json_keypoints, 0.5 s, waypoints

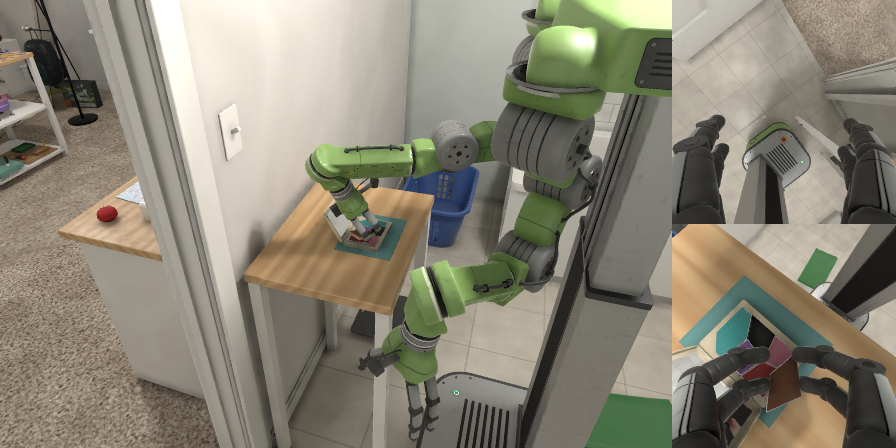R 439 -74 897, -35 -30 -89, -66 75 0, 20, tips 18 -20 129, 18 16 128, -18 23 130, -18 -22 130. L 237 422 926, 20 3 -98, 79 -60 14, 126, tips 18 74 147, 18 -74 147, -18 -74 147, -18 74 147. Base. Camera 130 934 1644, 31 -76 -57, -94 -35 -3
{"right": {"points": [481.0, -37.7, 1003.6, 452.7, -88.8, 896.9, 426.2, -58.7, 897.1], "thumb": [18.4, -20.4, 129.3], "index": [18.4, 15.7, 128.5], "middle": [-18.4, 22.5, 130.4], "ring": [-18.4, -22.5, 130.4]}, "left": {"points": [212.9, 418.5, 1043.4, 294.5, 378.5, 936.2, 179.2, 465.8, 915.5], "thumb": [18.4, 74.0, 146.6], "index": [18.4, -74.1, 146.5], "middle": [-18.4, -74.1, 146.5], "ring": [-18.4, 74.1, 146.5]}, "base": [0.0, 0.0, 0.000]}

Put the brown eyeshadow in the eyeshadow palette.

{"right": {"points": [446.6, -66.8, 992.7, 451.1, -125.1, 886.0, 412.2, -114.5, 886.2], "thumb": [18.4, -20.4, 128.7], "index": [18.4, 15.2, 128.5], "middle": [-18.4, 16.2, 127.9], "ring": [-18.4, -16.0, 128.1]}, "left": {"points": [212.7, 418.2, 1043.7, 294.4, 378.4, 936.5, 179.1, 465.8, 915.8]}}
